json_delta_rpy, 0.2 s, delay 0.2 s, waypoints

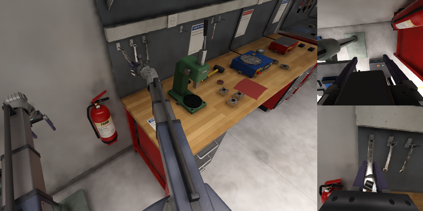R 844 -419 1278, 99 0 -15, 0 -100 0, 22. L 793 170 1075, 0 0 -100, 0 -100 0, 80. Camera 28 -48 1778, 57 -41 -71, -58 -81 0

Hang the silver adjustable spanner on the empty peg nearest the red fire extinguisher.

{"right": {"position": {"x": 15.0, "y": -0.8, "z": -17.0}, "rotation": {"roll": 0.3, "pitch": 4.3, "yaw": 0.0}, "grip": 0.00}, "left": {"position": {"x": -0.4, "y": -0.2, "z": 0.5}}}
